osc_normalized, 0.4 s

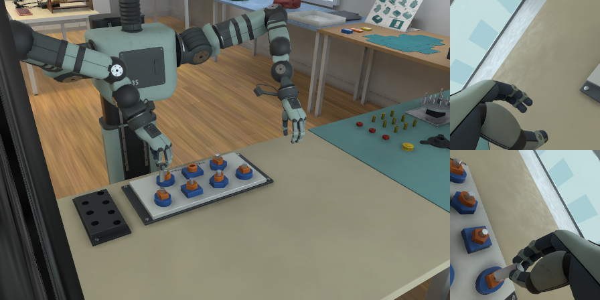R 447 -78 130, -1 0 -100, 90 43 -1, 6, tips 12 30 104, 19 48 106, 5 48 105, -8 35 49. L 475 338 127, 0 -1 -100, -100 8 0, 38, tips 13 -14 105, 20 -65 105, 5 -65 105, -8 -34 55. Base. Camera 1344 -406 698, -75 44 -49, 50 87 1

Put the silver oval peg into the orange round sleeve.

[-0.245, 0.496, -0.010, 0.004, -0.008, -0.375, 1.00, -0.006, -0.001, -0.001, 0.000, 0.000, 0.000, 0.000, 0.000, 0.000, 0.000, 0.006, -0.006, -0.031, 0.328, -0.005, 0.007, -0.002, -0.010, 0.05, 0.000, 0.000, 0.000, 0.000, 0.000, 0.000, 0.000, 0.000, 0.000, 0.000, 0.000, 0.000, 0.000, 0.000, 0.000]
